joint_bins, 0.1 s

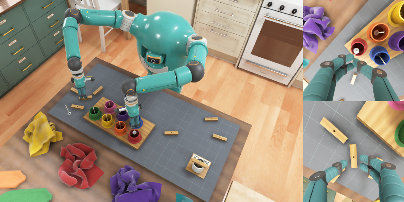R joints 123 68 -108 95 110 -71 6, 528 -244 66, 0 0 -100, 78 63 0, 28, tips 0 -23 145, 12 22 147, -12 22 147. L joints 125 51 -94 74 103 -88 92, 604 167 162, 12 14 -98, -70 -69 -18, 0, tips 0 5 145, 12 -7 147, -12 -4 146. Torso joints 433. Base. Camera 1129 569 1207, -52 -31 -79, -51 86 1

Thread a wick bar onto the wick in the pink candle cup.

126 127 128 128 127 130 128 55 128 128 128 128 128 128 128 128 128 126 128 128 129 127 130 129 0 128 128 128 128 128 128 128 128 128 128 128 128 128
